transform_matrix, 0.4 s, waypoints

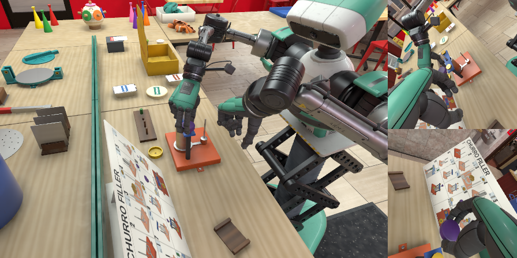R 549 21 218, 0 0 -100, 65 76 0, 35, tips 15 22 124, 24 72 125, 6 72 125, -10 43 56, -22 42 51. L 484 217 316, 0 0 -100, -3 100 0, 30, tips 15 -24 125, 24 -69 125, 7 -69 125, -10 -40 66, -21 -39 60. Base. Camera 736 607 690, -26 -74 -62, -95 30 4
right matrix: -0.763 0.647 0.003 0.549 0.647 0.763 0.003 0.021 0.000 0.004 -1.000 0.218; gripper: 0.035; thumb: 0.015 0.022 0.124; index: 0.024 0.072 0.125; middle: 0.006 0.072 0.125; ring: -0.010 0.043 0.056; little: -0.022 0.042 0.051
left matrix: -1.000 -0.025 0.003 0.484 -0.025 1.000 0.004 0.217 -0.003 0.004 -1.000 0.316; gripper: 0.030; thumb: 0.015 -0.024 0.125; index: 0.024 -0.069 0.125; middle: 0.007 -0.069 0.125; ring: -0.010 -0.040 0.066; little: -0.021 -0.039 0.060
base: 0.000 0.000 0.000

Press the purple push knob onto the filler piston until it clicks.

right matrix: -0.763 0.647 -0.001 0.535 0.647 0.763 -0.001 -0.071 0.000 -0.001 -1.000 0.261; gripper: 0.021; thumb: 0.018 0.049 0.115; index: 0.022 0.056 0.121; middle: 0.005 0.058 0.120
left matrix: -1.000 -0.025 0.003 0.484 -0.025 1.000 0.005 0.217 -0.004 0.005 -1.000 0.315
base: 0.000 0.000 -0.001
